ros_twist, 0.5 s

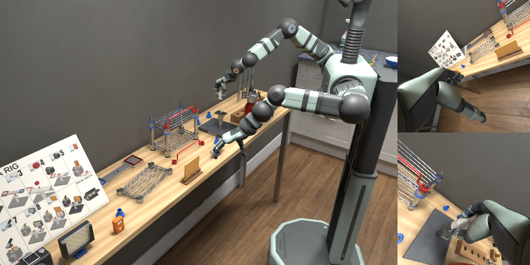R 598 -131 235, 1 0 -100, 74 -67 1, 20, tips 12 22 104, 18 55 105, 3 55 105, -10 50 102. L 495 451 258, 0 -1 -100, -99 -14 0, 81, tips 13 11 103, 17 -89 104, 3 -89 105, -10 -90 102. Base. Camera 432 1478 914, 15 -86 -49, -98 -17 1

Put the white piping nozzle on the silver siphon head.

right_twist: {linear: {x: 0.003, y: 0.003, z: -0.001}, angular: {x: 0.00, y: 0.00, z: 0.00}}
right_gripper: {position: 0.005}
right_thumb: {thumb_x: 0.000, thumb_y: 0.000, thumb_z: 0.000}
right_index: {index_x: 0.000, index_y: 0.000, index_z: 0.000}
right_middle: {middle_x: 0.000, middle_y: 0.000, middle_z: 0.000}
right_ring: {ring_x: 0.000, ring_y: 0.000, ring_z: 0.000}
left_twist: {linear: {x: 0.003, y: 0.003, z: -0.003}, angular: {x: 0.00, y: 0.00, z: 0.00}}
left_gripper: {position: 0.081}
left_thumb: {thumb_x: 0.000, thumb_y: 0.000, thumb_z: 0.000}
left_index: {index_x: 0.000, index_y: 0.000, index_z: 0.000}
left_middle: {middle_x: 0.000, middle_y: 0.000, middle_z: 0.000}
left_ring: {ring_x: 0.000, ring_y: 0.000, ring_z: 0.000}
cmd_vel: {linear: {x: -0.018, y: -0.016}, angular: {z: -0.018}}
